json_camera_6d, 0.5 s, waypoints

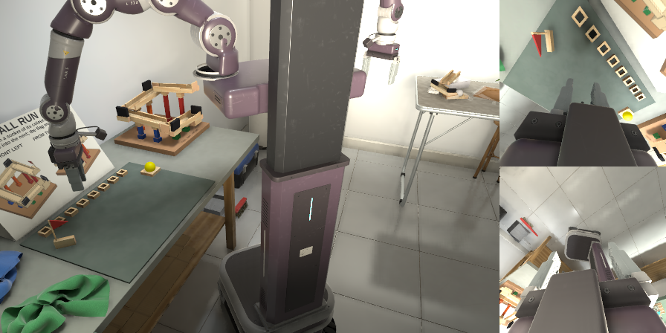R 467 -325 1266, 0 85 52, 69 37 -62, 94. L -481 44 977, 0 85 53, -26 -51 82, 36. Base. Camera 690, 0 -85 -52
{"right": {"position": [0.467, -0.325, 1.266], "rotation": [0.724, -0.360, 0.589, 0.690, 0.373, -0.620], "gripper": 0.094}, "left": {"position": [-0.481, 0.044, 0.977], "rotation": [-0.966, 0.139, -0.219, -0.259, -0.509, 0.821], "gripper": 0.036}, "base": [0.000, 0.000, 0.000]}

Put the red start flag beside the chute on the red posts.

{"right": {"position": [0.467, -0.325, 1.266], "rotation": [0.724, -0.361, 0.588, 0.690, 0.372, -0.621], "gripper": 0.094}, "left": {"position": [-0.506, 0.117, 0.894], "rotation": [-0.933, 0.187, -0.309, -0.361, -0.478, 0.801], "gripper": 0.036}, "base": [0.000, 0.000, 0.000]}
